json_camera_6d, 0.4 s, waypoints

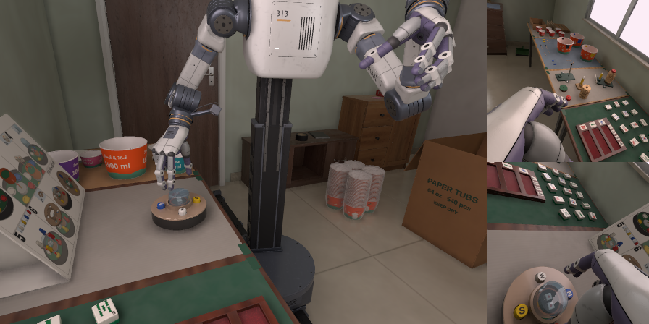R -176 42 762, 5 94 33, -37 33 -87, 85, tips 15 -4 124, 23 94 127, 6 98 126, -10 41 64, -22 40 58. L 242 -156 463, -73 68 5, -31 -41 86, 96, tips 15 12 123, 21 -106 124, 4 -106 125, -13 -107 122, -28 -104 102. Base. Camera 1200, 3 -93 -36
{"right": {"position": [-0.176, 0.042, 0.762], "rotation": [0.926, 0.078, -0.369, -0.374, 0.328, -0.868], "gripper": 0.085, "thumb": [0.015, -0.004, 0.124], "index": [0.023, 0.094, 0.127], "middle": [0.006, 0.098, 0.126], "ring": [-0.010, 0.041, 0.064], "little": [-0.022, 0.040, 0.058]}, "left": {"position": [0.242, -0.156, 0.463], "rotation": [-0.606, -0.610, -0.510, -0.315, -0.405, 0.858], "gripper": 0.096, "thumb": [0.015, 0.012, 0.123], "index": [0.021, -0.106, 0.124], "middle": [0.004, -0.106, 0.125], "ring": [-0.013, -0.107, 0.122], "little": [-0.028, -0.104, 0.102]}, "base": [0.000, 0.000, 0.000]}

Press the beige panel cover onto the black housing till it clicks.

{"right": {"position": [-0.167, -0.013, 0.770], "rotation": [0.874, -0.186, -0.449, -0.373, 0.335, -0.865], "gripper": 0.087, "thumb": [0.015, -0.004, 0.124], "index": [0.024, 0.097, 0.125], "middle": [0.006, 0.098, 0.126], "ring": [-0.010, 0.041, 0.065], "little": [-0.021, 0.040, 0.059]}, "left": {"position": [0.241, -0.157, 0.463], "rotation": [-0.606, -0.610, -0.511, -0.315, -0.405, 0.858], "gripper": 0.096, "thumb": [0.015, 0.012, 0.123], "index": [0.021, -0.106, 0.124], "middle": [0.004, -0.106, 0.125], "ring": [-0.013, -0.107, 0.122], "little": [-0.028, -0.104, 0.102]}, "base": [0.000, 0.000, 0.000]}
